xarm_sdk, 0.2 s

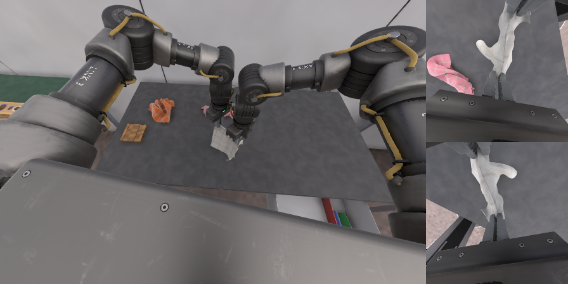R 449 -22 986, 0 0 -100, 81 -59 0, 3. L 519 73 986, 0 0 -100, -81 59 0, 8. Base. Head 12 60. Camera 115 14 1522, 49 10 -87, 21 -98 0
right.set_servo_cartesian([449.0, -22.2, 986.2, -179.9, -0.1, 53.6])
right.set_gripper_position(26)
left.set_servo_cartesian([519.0, 72.6, 985.6, -180.0, -0.1, -125.9])
left.set_gripper_position(64)
base.move(0.0, 0.0, 0.0)
head.move(12.0, 60.0)

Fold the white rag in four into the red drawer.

right.set_servo_cartesian([473.4, -34.5, 995.6, -179.9, -0.1, 62.2])
right.set_gripper_position(0)
left.set_servo_cartesian([530.1, 70.6, 995.9, -180.1, 0.1, -117.4])
left.set_gripper_position(39)
base.move(0.0, -0.1, 0.0)
